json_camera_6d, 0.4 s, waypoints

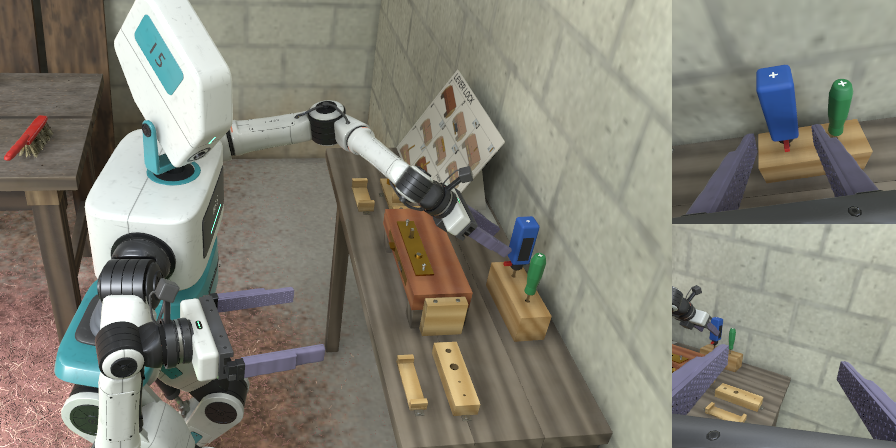R -54 147 1097, 93 -9 37, 36 52 -78, 128. L 355 35 1617, 76 44 47, 15 59 -80, 65. Base. Camera 1944, 7 -81 -58
{"right": {"position": [-0.054, 0.147, 1.097], "rotation": [0.117, -0.851, -0.511, 0.360, 0.516, -0.777], "gripper": 0.128}, "left": {"position": [0.355, 0.035, 1.617], "rotation": [0.631, -0.677, -0.379, 0.152, 0.587, -0.795], "gripper": 0.065}, "base": [0.000, 0.000, 0.000]}

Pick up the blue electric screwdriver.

{"right": {"position": [-0.054, 0.147, 1.097], "rotation": [0.116, -0.851, -0.511, 0.361, 0.516, -0.777], "gripper": 0.128}, "left": {"position": [0.360, 0.036, 1.620], "rotation": [0.625, -0.682, -0.380, 0.158, 0.587, -0.794], "gripper": 0.065}, "base": [0.000, 0.000, 0.000]}
